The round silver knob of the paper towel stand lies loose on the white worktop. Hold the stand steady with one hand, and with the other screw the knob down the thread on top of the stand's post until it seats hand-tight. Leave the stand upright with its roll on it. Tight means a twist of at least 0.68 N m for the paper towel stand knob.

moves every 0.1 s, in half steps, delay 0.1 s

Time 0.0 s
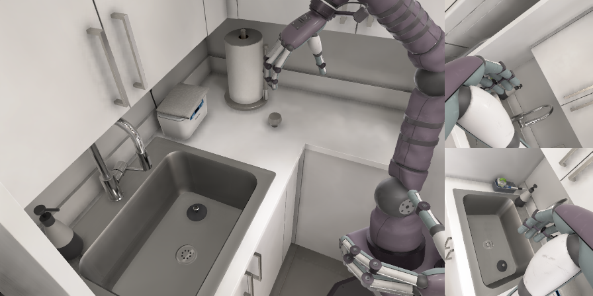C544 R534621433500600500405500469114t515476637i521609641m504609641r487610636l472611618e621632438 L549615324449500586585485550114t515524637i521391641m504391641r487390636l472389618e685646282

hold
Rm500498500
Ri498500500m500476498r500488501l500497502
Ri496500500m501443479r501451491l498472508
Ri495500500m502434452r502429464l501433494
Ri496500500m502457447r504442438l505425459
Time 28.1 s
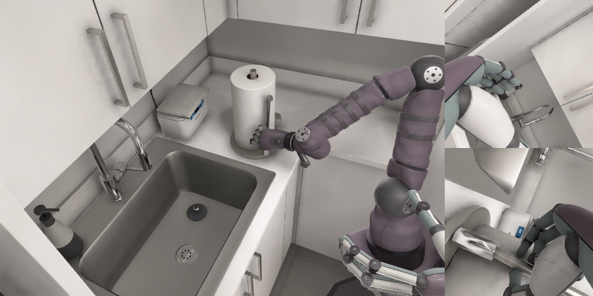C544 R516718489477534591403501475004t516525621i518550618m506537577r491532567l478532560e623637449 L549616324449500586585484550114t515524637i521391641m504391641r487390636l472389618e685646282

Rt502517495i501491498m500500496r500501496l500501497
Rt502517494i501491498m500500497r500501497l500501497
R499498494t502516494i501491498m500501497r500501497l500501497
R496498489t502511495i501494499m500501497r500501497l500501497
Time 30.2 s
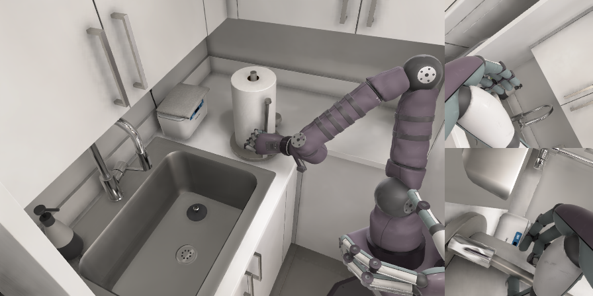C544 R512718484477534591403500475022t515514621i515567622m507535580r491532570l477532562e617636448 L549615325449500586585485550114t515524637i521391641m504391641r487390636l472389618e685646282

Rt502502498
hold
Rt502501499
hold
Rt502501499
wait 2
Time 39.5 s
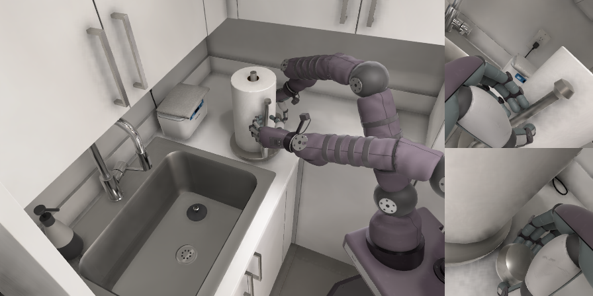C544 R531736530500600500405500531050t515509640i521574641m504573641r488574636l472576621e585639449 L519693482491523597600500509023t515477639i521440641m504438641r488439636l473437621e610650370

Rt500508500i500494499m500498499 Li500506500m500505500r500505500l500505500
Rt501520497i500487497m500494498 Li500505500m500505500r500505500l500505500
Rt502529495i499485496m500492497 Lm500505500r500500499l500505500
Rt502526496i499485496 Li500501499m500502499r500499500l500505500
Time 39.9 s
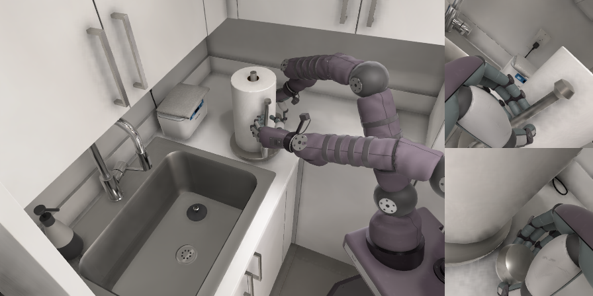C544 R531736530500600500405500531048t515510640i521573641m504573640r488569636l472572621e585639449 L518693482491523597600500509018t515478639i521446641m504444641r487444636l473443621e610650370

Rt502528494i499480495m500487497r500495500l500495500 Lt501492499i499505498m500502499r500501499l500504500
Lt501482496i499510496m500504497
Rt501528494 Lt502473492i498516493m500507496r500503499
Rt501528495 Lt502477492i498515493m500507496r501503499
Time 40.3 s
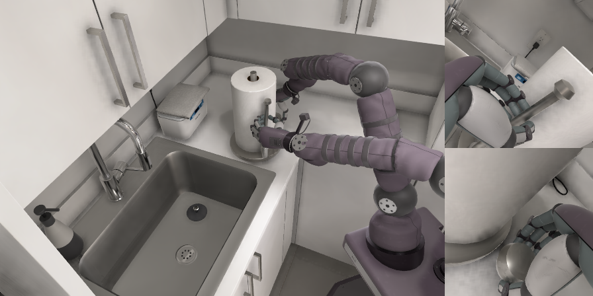C544 R531736530500600500405500531046t516511640i521572641m503572641r488566636l472568621e585639449 L518693482491523597600500509010t515471638i521448640m504445640r487445636l473448621e610650370

R501490498t501526495i499482495m501489497r500497499 Lt502476492i498517493m500509497r501504499l500503500
R501478498t501525496i499483496m501490498
R503460497t500523496i499484496 Lt503476492i499518493m501510497
R505440497t500522496i499485496m500491497r500499500
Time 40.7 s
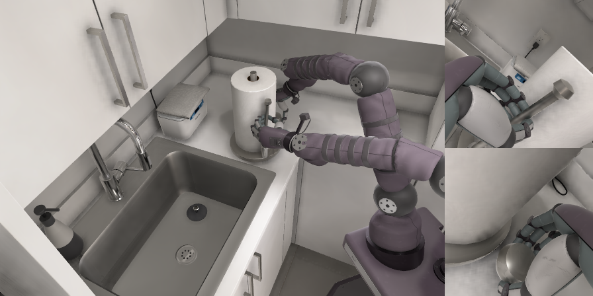C544 R531735530500600500405500531046t516511640i522572641m504572641r488564636l472567621e585638449 L518693482491523597600500509007t515470638i521449641m504446640r488445636l473451621e610650370

R525434485498506493500t500520497m500491497
R554440469497512485500t500519497i499486496
R580452449497518475500i499487497m501492498 Lt503478492i498512494m500506498r500506497l500502499
R593458437498520470500 Lm500506499
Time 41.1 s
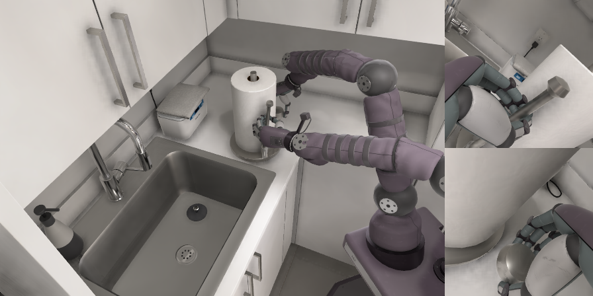C544 R534726528503600499406503533046t516510640i522572641m504571641r488564636l472567621e590635445 L519694482492523597600500509000t515465637i521457639m505452639r488445636l473451621e610651371

R596454426501522467500
R595446418504520467500e582466415 Lt503477491i496513494
R589432410508518465500 Lt504476491r501506498
R578420404512514466500
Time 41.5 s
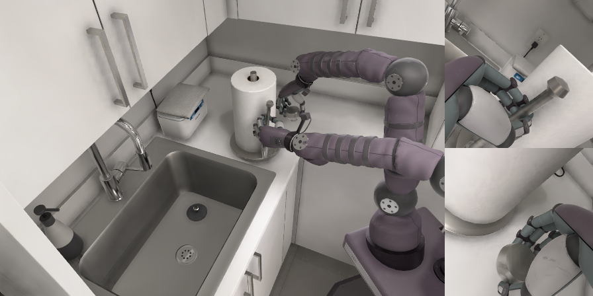C544 R550720518518598498412518543047t516510640i522572641m504572641r488564636l472567621e604629434 L519693482492523597600501508000t514465638i520458639m504455639r487445635l472451620e610651371

R561406403517512470500 Lt504475491i503515493m500506497r501505498l500501500
R546394403519508474500 Lt504475490
R528382406521506478500t500518498
R512376409520502482500
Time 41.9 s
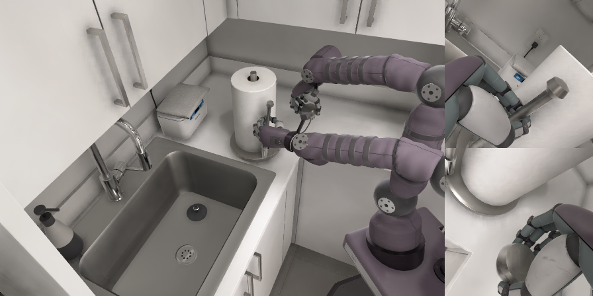C544 R561706504534594503419527551047t516510640i522572641m504572641r488564636l472567621e615626416 L519693482492523597600501508000t513465638i516457640m504456639r487446636l472452620e610651371

R493370417520500488500
R477368424519498492500
R461366437518496497500t500520497i498487497
R447366449514494501500e498502483 Ll501501500
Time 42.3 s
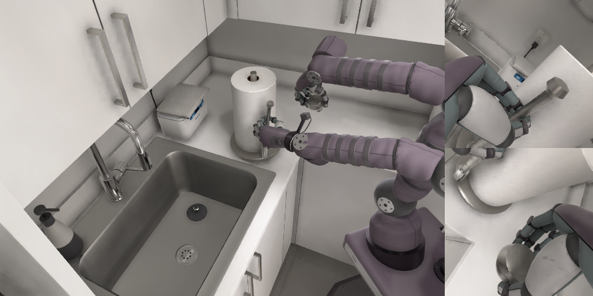C544 R562687491541590513421527555047t515510640i522572641m504571641r488564636l472567621e623626403 L519693482492523597600500509000t513465638i516457640m504456639r487446636l472452620e610651371

R432368463511494506500
R421374477508494512500
R411382492503496518500 Ll500501500
R401390507499498523500
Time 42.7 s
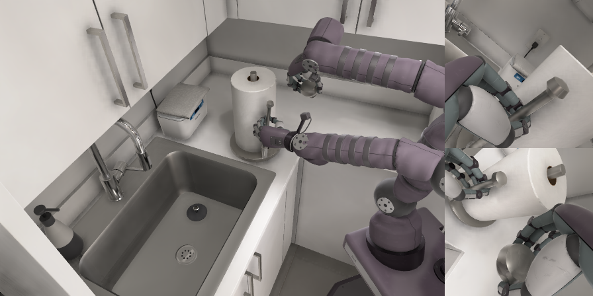C544 R552666485538590521419522554047t515510640i521572641m504572641r488564636l472567621e622626402 L519693482492523597600500509000t513465638i516457640m504456639r487446636l473451621e610651371

R396400523493500528500
R390412539489500530500
R387424553483502533500
R387438565479504535500
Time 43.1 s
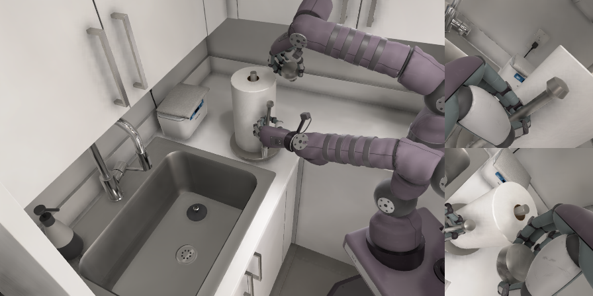C544 R535651488526595519416512553047t515510640i521572641m504572641r488564636l472567621e613625413 L519693482491523597600501509000t513465638i516457640m504456639r487446636l473452621e610651371

R397450569477504535500
R410464566477506531500 Lt505474490
R432476555481504526500
R450484542485504519500
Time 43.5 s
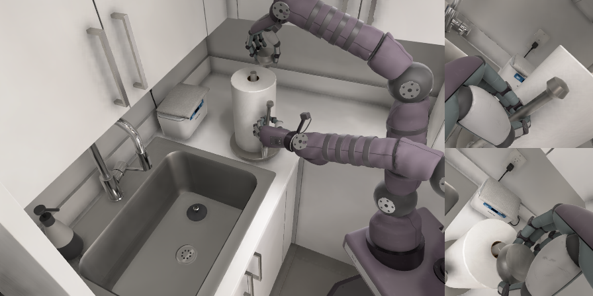C544 R518642498509599507416504554047t515510640i521572641m504572641r488564636l472567621e599628429 L519693482491523597600501509000t513465638i516457640m504456639r487446636l473452621e610651371

R468490526490502512500
R483494515
R493496505
hold
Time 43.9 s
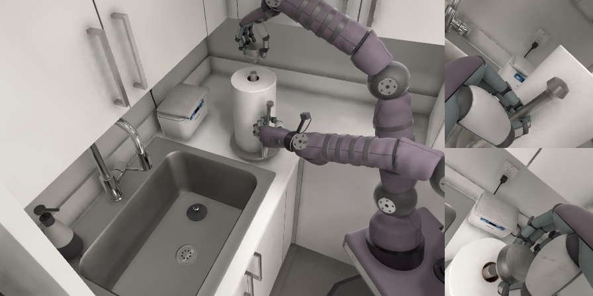C544 R510641503501600500417501555047t515510640i521572641m504572641r488564636l472567621e591631436 L519693482491523597600501509000t513465638i516457640m504456639r487446636l473452621e610651371

hold
hold
R501508496 Lm501506497
R499520494
R498532493
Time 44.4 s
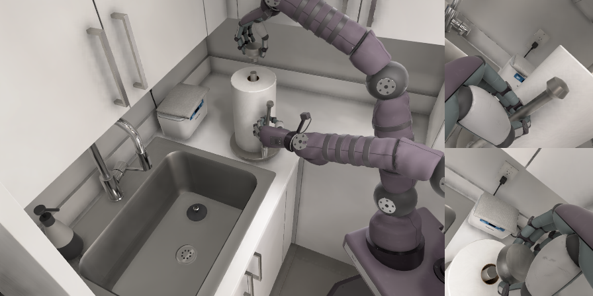C544 R510641503501600500417500555047t515510640i521572641m504572641r488564636l472567621e591631436 L519693482492523597600501509000t513465638i516457640m504456639r487446636l473452621e610651371

R498538493
R499538494
R503534497
R501528498
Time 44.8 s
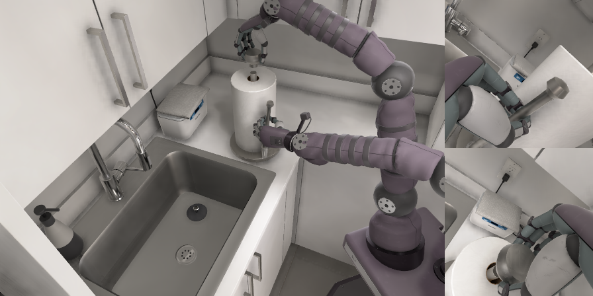C544 R509646503501600500417500555047t515510640i521572641m504572641r488564636l472567621e594630434 L519693482492523597600500509000t513465638i516457640m505456640r487446636l473452621e610651371

R501522498
R500518497
R501512498
R503506497
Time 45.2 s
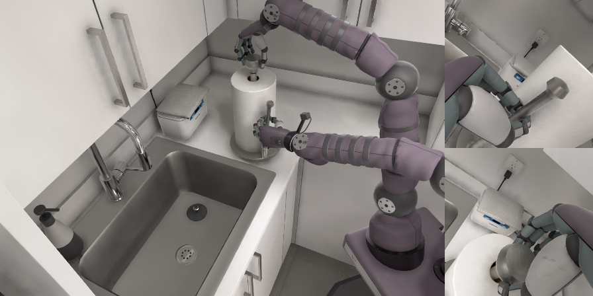C544 R509651503500600500417500555046t515511640i521572641m504571641r488564636l472567621e596630433 L519693482492523597600500509000t513465638i516457640m505456640r487446636l473452621e610651371

R503502497t501516498m500492497r500499500
Rt501514498i500489497m500493497
Rt501513499i500490498
hold
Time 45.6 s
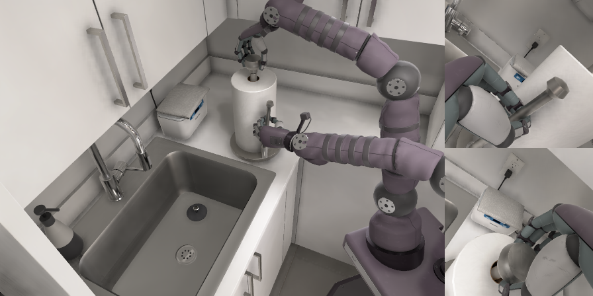C544 R509652503500600500417500555045t515511639i521571641m504571640r488563636l472567621e596629432 L519693482492523597600500509000t513465638i516457640m505456640r487446636l473452621e610651370

hold
R503496497500522500500
R503496497500544500500
R503496497500574500500
R501496498500596500500
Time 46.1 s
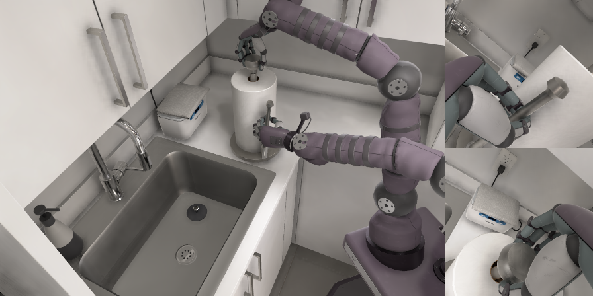C544 R509652503500600500424500565045t514511640i521571641m504571640r488563636l472567621e596629432 L519693482492523597600500509000t513465638i516457640m505456640r487446636l473452621e610651370

R501496498502610501500
R498496499502616501500
R500496500503620500500
R500496500503620500500
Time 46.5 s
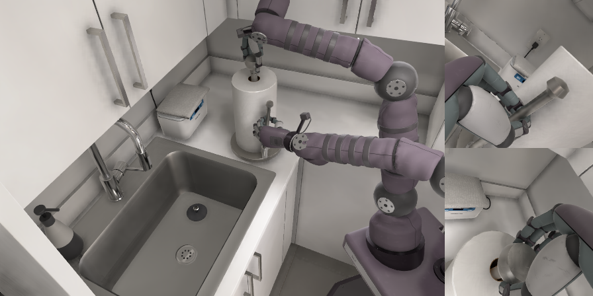C544 R510652503500600499471501596045t514511640i521570641m504571640r488563636l472567621e594629432 L519693482491523597600500509000t513465638i516457640m505456640r487446636l473451621e610651370

R500496500503610500500
R500496500503596500500t502510499i499493498m500495499r500501500
R501496498503566500500t501504500i500498500m500498500r500500499
Rt501499500i500501500m500501500r500501500l500501500
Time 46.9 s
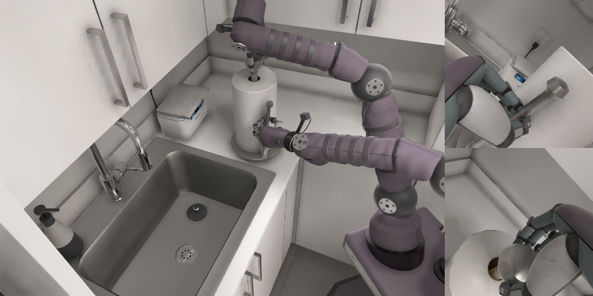C544 R509652503500600500527500596046t513510640i521570641m504571641r487564636l472567621e583635440 L519693482491523597600500509000t513465638i516457640m505456640r487446636l473451621e610651370

R501496498500518500500t501497500i500504500m500503500r500503500l500504500
Rt501496500i500505500m500505500r500505500l500506500
Rt502487499i500515499m500515499r500523500l501514501
R503500497500500500500t501490500i500512500m500512500r500520500l500514500
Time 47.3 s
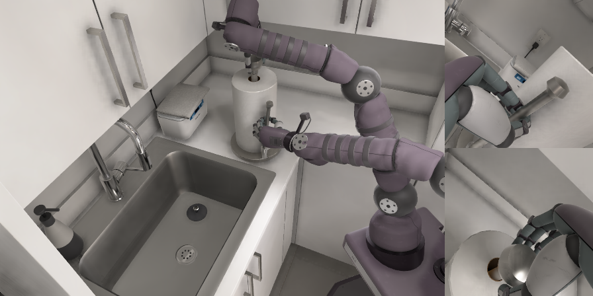C544 R509652503500600500538500592055t513506640i521575641m504576641r487569636l472572621e578638443 L519693482491523597600500509000t513465638i516457640m505456640r487446636l473451621e610650370

R503498497t501495500m500507500r500513500l500514499
R503498497i500501500
hold
hold
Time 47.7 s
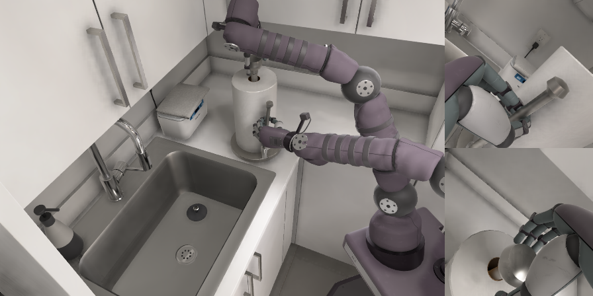C544 R509652503500600500538500592073t515498640i521585641m504586641r487586636l473588620e578638443 L519693482491523597600500509000t513465638i516457640m505456640r487446636l473451621e610651370

hold
R503496497500478500500
R504496495500452500500
R505494494500422500500
R506494492500402500500
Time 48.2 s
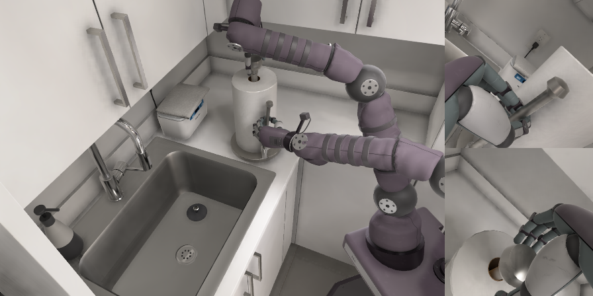C544 R509652503500600500525500597072t515498640i521585641m504586641r487586636l473588620e580636442 L519693482491523597600500509000t513465638i516457640m505456640r487446636l473451621e610650370

R505496494500388500500
R504496493502384501500e564468441
R504496495502382501500
R504494495500384503500t500506500i500494500m500494500r500494500l500493500
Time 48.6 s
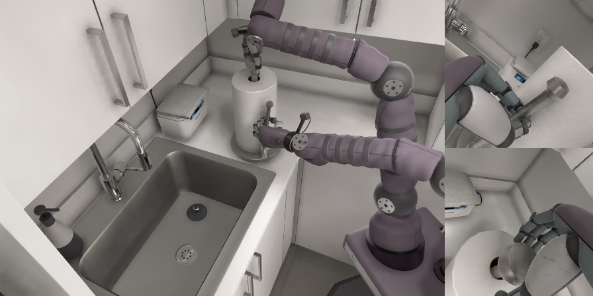C544 R510652502501600499467501595072t515498640i521585641m504586641r487586636l473588620e593630433 L519693482491523597600500509000t513465638i516457640m505456640r487446636l473451621e610651370

R503494497500392503500t500512500i500488500m500488500r500488500l500487500
R501494498502406504500t500512500i500488500m500488500r500488500l500487500 Ll501501499
R501496498502432504500t500509500i500494500m500494500r500494500l500495500
Rt500505500i500499500m500499500r500495500l500496500
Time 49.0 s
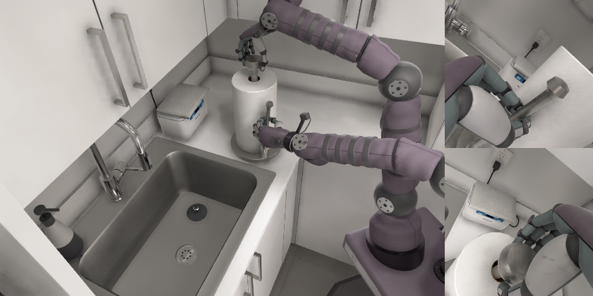C544 R510652502501600500422501562050t515509640i521574641m504574641r487574636l473575620e596629431 L519693482491523597600500509000t513465638i516457640m505456640r487446636l473451620e610651370

Rt500498500i500497499m500498499r500495500l500496500 Ll500499500
R503496497500496500500t500510499i499491498m500495498r500495500
Rt501522496i499485496m501491497
R503496497500502500500t501526496i499485497 Li502515492r501504499
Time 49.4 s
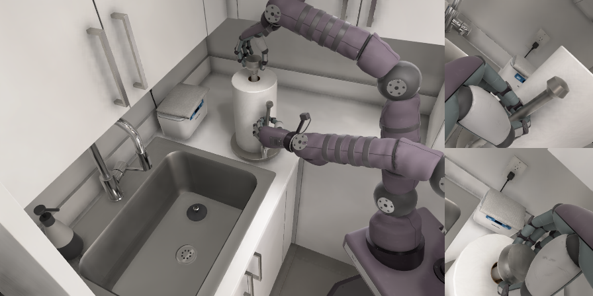C544 R510652502500600500415500553047t515510640i521572640m504573640r487569636l473571620e596629432 L519693482491523597600500509000t513465638i516457640m505456640r487446635l473450620e610651370

R503498497500522500500t501528495i499482496m501488498r500498500l500497500
R501498498500548500500t501528494i499481495m500487497r500495500l500495500 Li500516492r500503499l499501500
R501500498500578500500i499481495m500486497r500495500l500495500 Lt504474490m500507497
R501500498501600498500t502525495i499482496m500487497r500496499 Lr500504498
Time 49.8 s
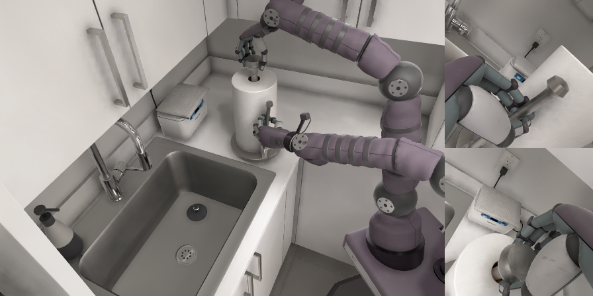C544 R510652502500600500423500564045t514512640i521571641m504572641r487566636l473567620e597629431 L519693482491523597600500509000t513464638i521459640m505456639r488446636l473450621e610651371

R500500500501612498500t502522496i499484496m501488497r501496499 Lt505474489
R500500500501618498500t502519497i499485497m501489497 Ll501502499
R500500500502620501500t502516498i499487497m500490497r500498499 Lm500507496
R500498500502618501500t501514498i499489497m500491497
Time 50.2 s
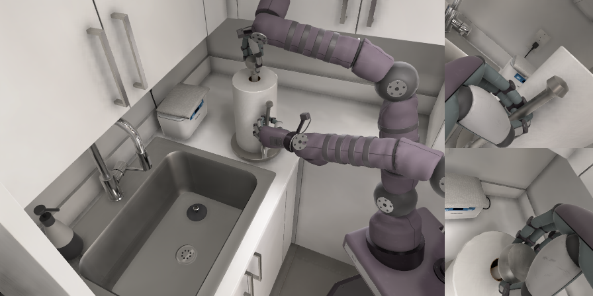C544 R510652502500600499471501596045t515511639i522571641m504572641r488564636l473566620e594629431 L519693482491523597600500509000t513464638i520458640m505457640r487446636l472450621e610651371

R501498498502610501500t501513499i499490498m500492498 Ll500501500
R501498498501596498500t501510499i499493498m500494498r500499500
R503498497501566498500t501504500i500498500m500498500r501500500
Rt501500500i500501500m500501500r500501500l500501500
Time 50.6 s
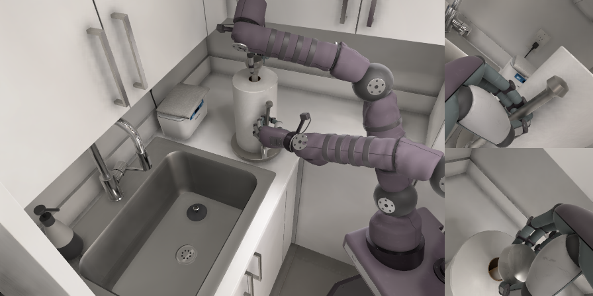C544 R510652503499600500528500596046t514510640i522570641m503571641r487564636l473566620e584635440 L519693482491523597600500509000t513464638i520458640m505457640r487446636l473450621e610651371

R503500497498516499500t501497500i500503500m500503500r500503500l500504500
Rt501496500i500505500m500505500r500505500l500506500
R503500497t501487499i499515499m500514499r500520500l500516501
Rt500490500i499513499m501512499r501517500l500516501
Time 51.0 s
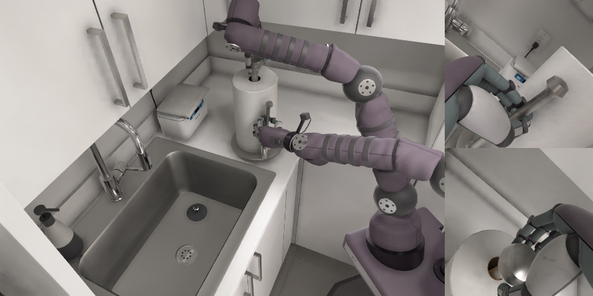C544 R510652503500600500538500592055t515506640i522575641m503576642r487569636l473571621e579637443 L519693482491523597600500509000t513464638i520458640m505457640r487446636l473450621e610651370

Rt500494500i499507500m501507499r500513499l500514500
Rl500507499
Rt500501500i500499500m500499500l500504499
hold
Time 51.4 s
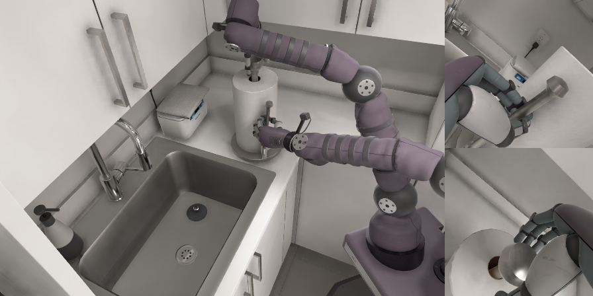C544 R510652503500600500538500592073t515498640i521586641m504586641r487586636l473588621e579638443 L519693482491523597600500509000t513464638i520458640m505457640r487446636l473450621e610651370

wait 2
R503496497502476501500
R503494497502452501500
R505492497500422500500
R505494494500402500500
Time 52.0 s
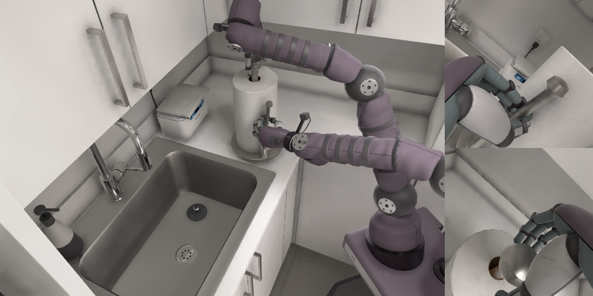C544 R509652503500600500529500596072t515499640i521585640m504586641r487586636l473589620e581636441 L519693482491523597600500509000t513464638i520458640m505457640r487446636l473450621e610651370

R505496494500390500500
R505496494502384501500
R504496495502382501500e545478454
R503496497500382503500t500506500i500494500m500494500r500494500l500493500
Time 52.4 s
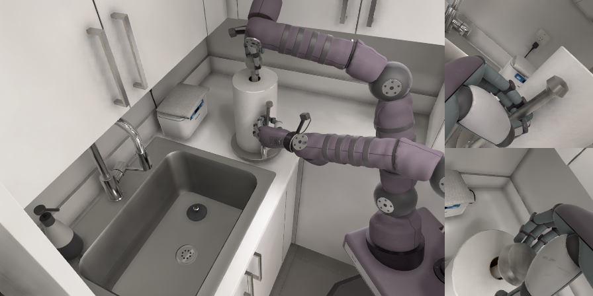C544 R510652502501600499475501597072t515499640i521585640m504585641r487586636l473589620e593630433 L519693482491523597600500509000t513464638i520458640m505457640r487446636l473450621e610651370

R503496497502392504500t500512500i500488500m500488500r500488500l500487500
R501494498502406504500i500488500m500488500r500488500l500488500
R503494497502434504500t500508500i500490500m500494500r500490500l500495500
R501496498502460501500t500505500i500499500r500495500l500495500
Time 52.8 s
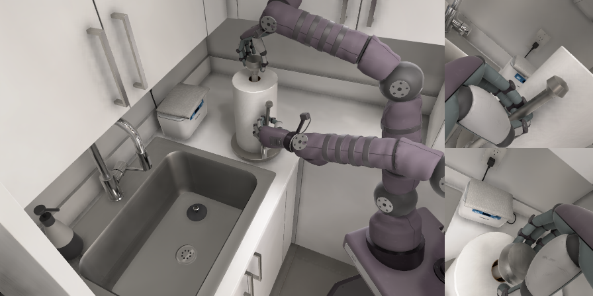C544 R510652502501600500425501566051t515509640i521575641m504575641r487575636l473577620e597628430 L519693482491523597600500509000t513464638i520458640m505457640r487446636l473450621e610650371

Rt500498500i500498499m500498499r500496500l500495500
R503496497500496500500t500510499i500492498m500495498
R503498497500500500500t501522497i499486497m500492498
R503496497500504500500t501526496i499485497m500492498
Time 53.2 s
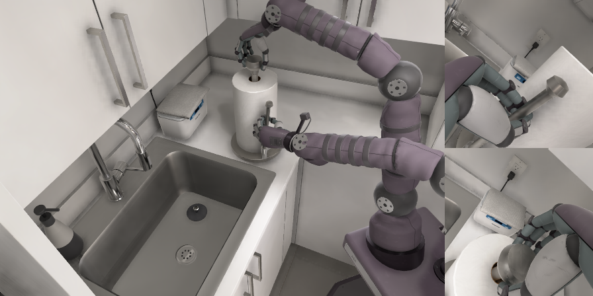C544 R510652502500600500415500553049t515510640i521573640m504573640r487569636l473572620e596629431 L519693482491523597600500509000t513464638i520458640m505457640r487446636l473450621e610650371

R501498498500522500500t501528494i499481495m500488497r500497500l500497500 Ll501502499
R501500498500548500500t501528494i499480495m501486497r500494500l500494500
R501500498500578500500
R501500498500600500500t502526495i499482495 Ll500501500
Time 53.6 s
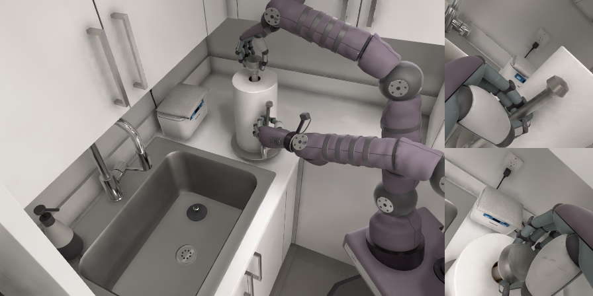C544 R510652502500600500420500560045t515512639i521571640m504572641r487566636l473568621e597629430 L519693482491523597600500509000t513464638i520458640m505457640r487446636l473450620e610650371

R500500500500612500500t502523496i499483496m500488497r501497499
R500500500502618501500t501521496i499484496
R500500500503620500500t501519497i499486497m500489497
R503500500503620500500t501517497m500490497r500498500
